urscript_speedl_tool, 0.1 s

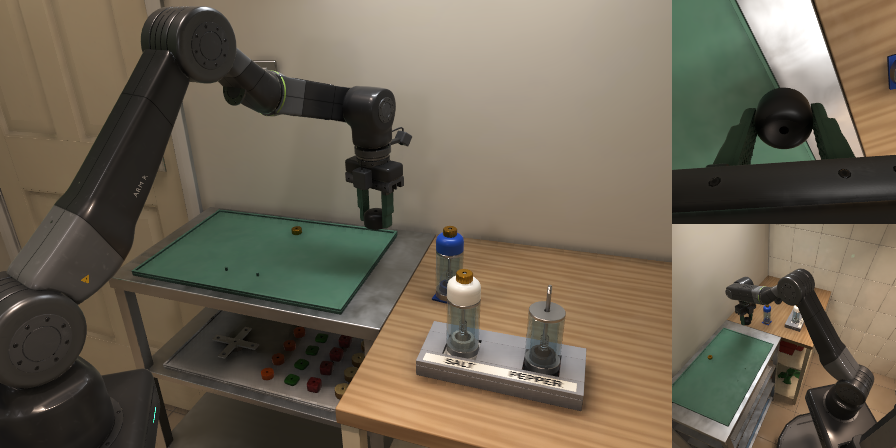R 46 481 1038, 0 100 1, 73 0 -69, 48. Base. Camera 603, -3 43 90, 100 7 0

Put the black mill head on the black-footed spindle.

speedl(in_tool([-0.094, 0.185, -0.095, -0.03, 0.01, 0.27]), a=5)
rq_move(167)
set_base([0.000, 0.000, 0.00])
